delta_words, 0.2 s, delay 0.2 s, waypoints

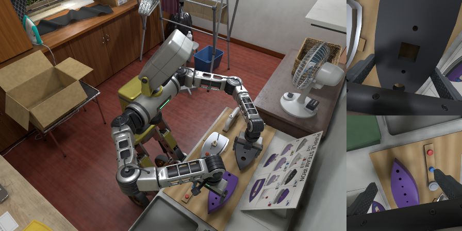R 138 894 400, 0 100 0, -81 0 58, 110. L 371 1002 667, 0 100 0, 92 0 -40, 105. Base. Camera 1065, 0 74 68, 100 0 0

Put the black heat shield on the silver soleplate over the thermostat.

R right 0 L left 70 up 60 away 20 cw 5 close 9 B499500500
